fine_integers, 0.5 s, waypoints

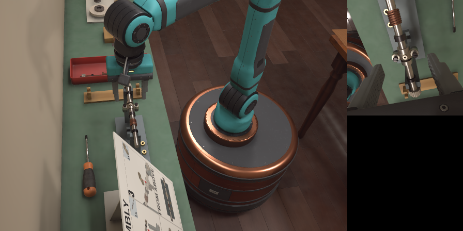R 616 216 1036, 0 0 -100, 98 -19 0, 62. Camera 783 827 1684, -29 -59 -75, -93 36 8
61590,21578,103624,24174,20008,-8,6164

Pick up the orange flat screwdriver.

62398,22280,105630,24621,20469,1293,4764
